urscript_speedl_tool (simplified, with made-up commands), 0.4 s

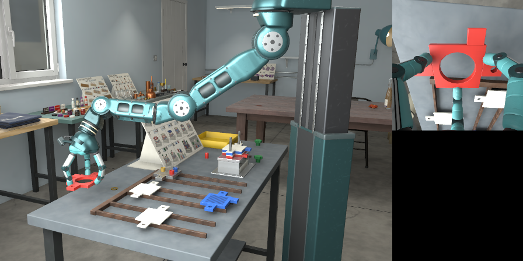R -360 434 1173, 0 100 0, 75 0 66, 83, tips 0 -55 153, 47 27 152, -34 20 152. Base. Camera 1316, 0 22 98, 100 -1 0

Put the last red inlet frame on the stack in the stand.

speedl(in_tool([0.000, -0.001, -0.091, 0.00, 0.00, 0.00]), a=5)
rq_move(137)
set_thumb([0.000, 0.000, 0.000])
set_index([0.000, 0.000, 0.000])
set_middle([0.000, 0.000, 0.000])
set_base([0.000, 0.000, 0.000])
